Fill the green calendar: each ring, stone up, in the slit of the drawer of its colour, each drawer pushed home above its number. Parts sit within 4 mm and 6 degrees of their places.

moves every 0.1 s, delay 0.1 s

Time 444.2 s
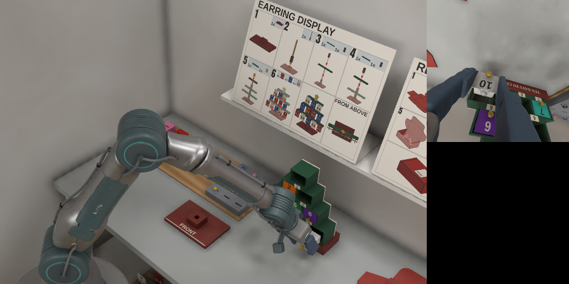C538 R558800529532588536426500567043e459689499

R511500513
R510500512
R507500510
R504500506
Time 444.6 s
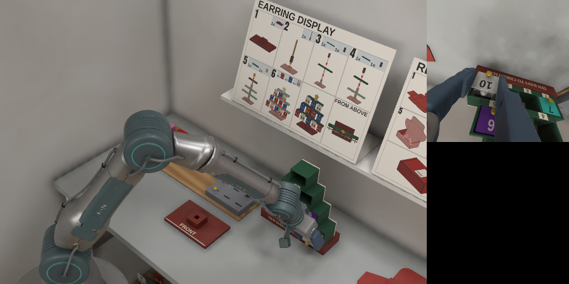C538 R563800534532588536426500567043e463691501

hold
R499500501
hold
R499500501501499500507
hold
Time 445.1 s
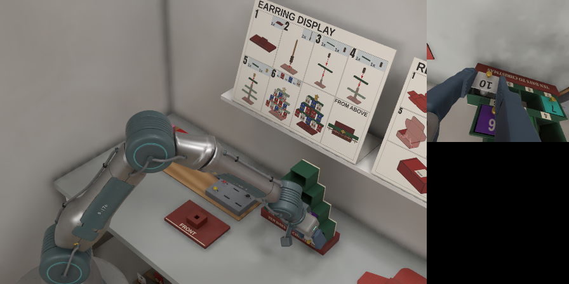C538 R564800534533588536426500567043e464692502

hold
hold
R497498499499500500500
R492498495498502501500
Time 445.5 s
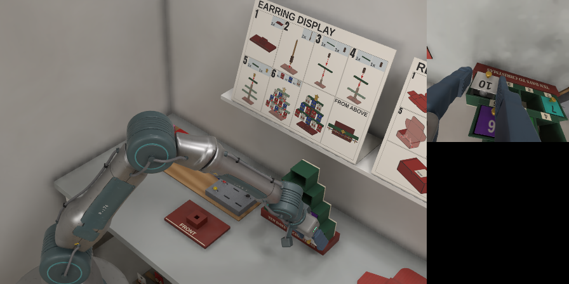C538 R564801535532587537425500567050e464692502

R486498491497503502500
R483499484
R486501479
R498502477
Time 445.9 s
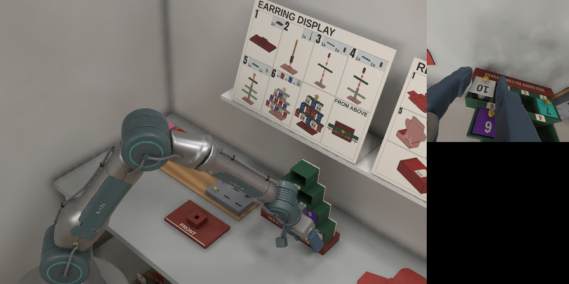C538 R560801531532589533427500569050e461690501

R510503481
R516502493
R514500504
R510499510
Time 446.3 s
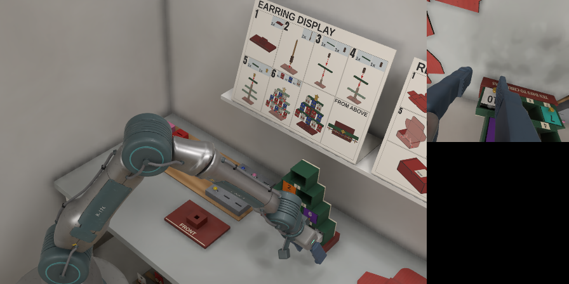C538 R563802525531589533427500569050e464692498

R509499510
R508499509
R506499508
hold
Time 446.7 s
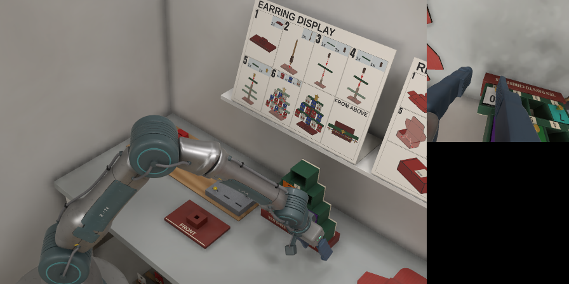C538 R566803528531589533427500569050e466694500

hold
hold
R491494493500501500460
R481489486499501501500
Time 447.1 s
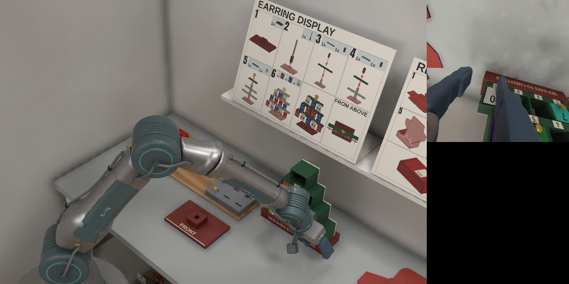C538 R567803529531589533427500569050e467694500

R467485491499501501500
R459487505498502502500
R458491524498502502500
R463495538498502502500
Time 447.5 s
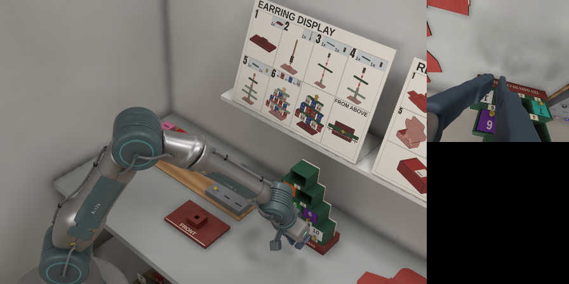C538 R554798527530590530429500571010e457688499

R466497544498501502500
R466497545498501503500
R466496545498501503500
R466497545499501502500
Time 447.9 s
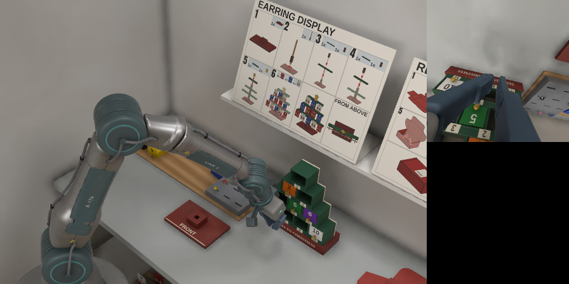C538 R540797545528592527431500572010e448683505

R467497545499501502500
R468497546499502502500
R470497547499502502500
R471497548499501502500
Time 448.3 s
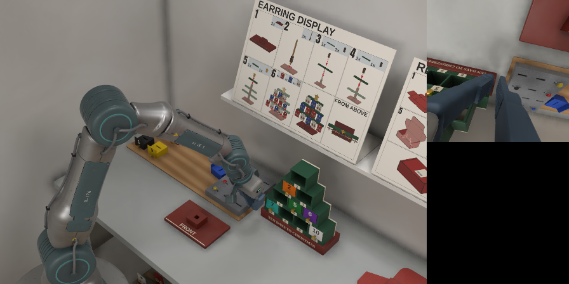C538 R527796564527593524433501574010e441682511

R472497549499501502500
R473497550499501502500
R474497549499502503500
R475497549499502503500
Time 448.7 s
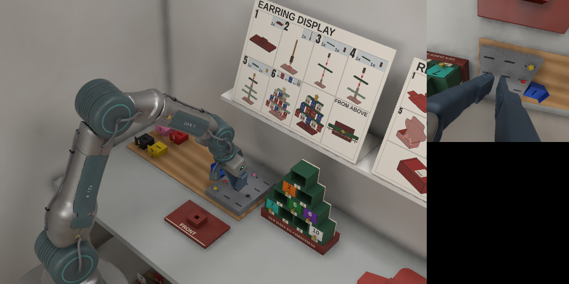C538 R516796584525594521434501575010e438682519

R475497549499501502500
R475498549499501502500
R477498545499501502500
R480499541499501502500
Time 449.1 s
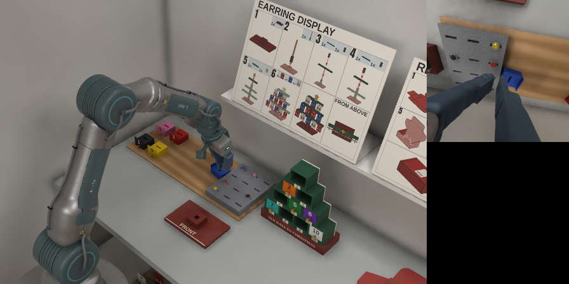C538 R506795604523596518436501577010e437685528

R485500534
R491503527
R498505517501500501500
R502506510
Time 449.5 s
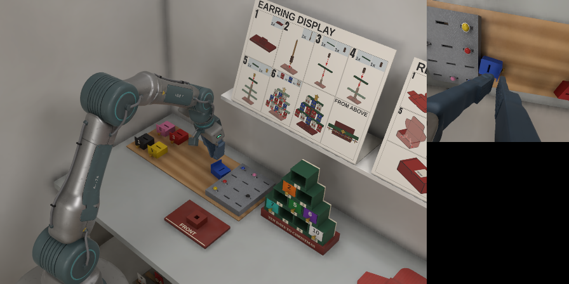C538 R501796617522596517437501577010e437689537

hold
hold
hold
R500499499
